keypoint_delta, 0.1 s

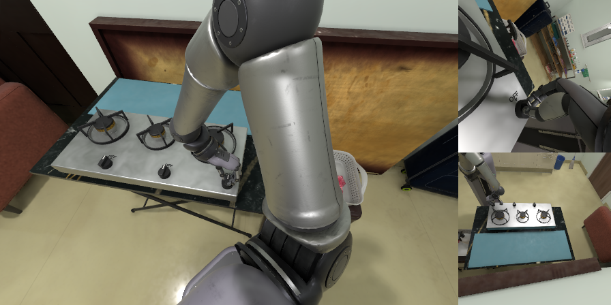R -3 477 244, 0 97 -23, 100 -2 -9, 8, tips 13 29 105, 18 50 106, 4 49 106, -10 45 101. Base. Head -40 55. Camera 1292, 0 82 57, 100 0 0

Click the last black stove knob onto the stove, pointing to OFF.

R500500501496500500505500499t500498500i501503500m500502500r499503500 B500500500 E501500
